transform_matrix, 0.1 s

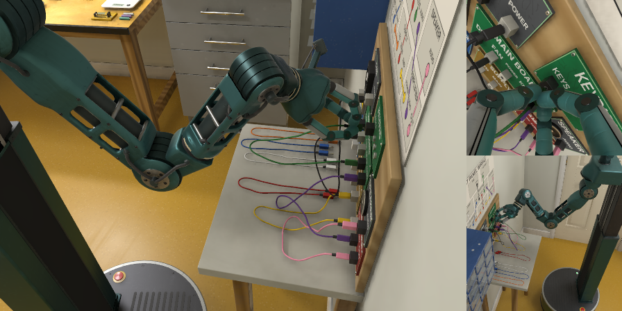R 623 30 272, 81 1 -58, 19 -95 25, 1, tips 0 -13 151, -1 0 145, -11 6 151. Camera 447 -539 746, -6 72 -69, 100 3 -6
matrix: 0.550 0.188 0.814 0.623 0.312 -0.950 0.008 0.030 0.775 0.249 -0.581 0.272; gripper: 0.001; thumb: 0.000 -0.013 0.151; index: -0.001 0.000 0.145; middle: -0.011 0.006 0.151

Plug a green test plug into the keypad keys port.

matrix: 0.546 0.184 0.817 0.634 0.311 -0.950 0.006 0.028 0.778 0.251 -0.576 0.271; gripper: 0.000; thumb: 0.000 0.003 0.143; index: -0.008 -0.005 0.139; middle: 0.009 -0.005 0.138
